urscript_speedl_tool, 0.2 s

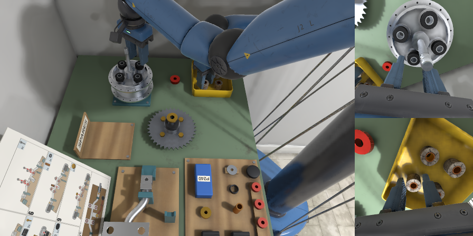R 124 646 597, 0 100 0, 81 0 59, 34. L -104 536 596, 0 100 -1, -80 0 60, 38. Base. Camera 676, 3 83 56, 100 -4 0

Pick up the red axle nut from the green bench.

speedl(in_tool([0.000, 0.000, 0.000, 0.00, 0.00, 0.00]), a=5) # right
rq_move(163) # right
speedl(in_tool([-0.001, -0.013, -0.033, -0.03, -0.01, 0.00]), a=5) # left
rq_move(153) # left
set_base([0.000, 0.000, 0.00])
